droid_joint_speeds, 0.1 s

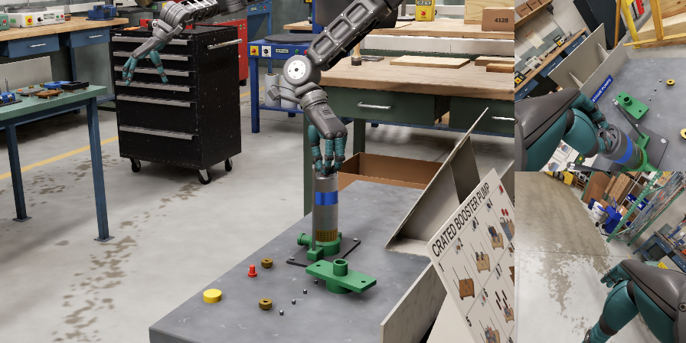R joints 67 44 -79 99 -138 67 -119, 613 -174 291, 0 0 -100, 100 0 0, 96, tips 15 -12 123, 21 106 124, 4 106 125, -13 107 122. L joints 5 101 -47 110 -125 73 -38, 291 631 209, 0 0 -100, 33 -94 0, 13, tips 16 -31 124, 24 -59 125, 6 -60 125, -10 -42 56. Torso joints 470. Base. Camera 772 2033 663, -22 -93 -30, -97 23 -2

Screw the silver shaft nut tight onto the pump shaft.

[0.01, 0.00, 0.00, 0.01, 0.01, 0.01, -0.01, 0.00, 0.000, 0.000, 0.000, 0.000, 0.000, 0.000, 0.000, 0.000, 0.000, 0.000, 0.000, 0.000, 0.00, 0.49, -0.59, 0.31, -1.24, -1.31, -0.49, 1.00, 0.000, 0.000, 0.000, 0.000, 0.000, 0.000, 0.000, 0.000, 0.000, 0.000, 0.000, 0.000, -0.006, 0.000, 0.000, 0.00]
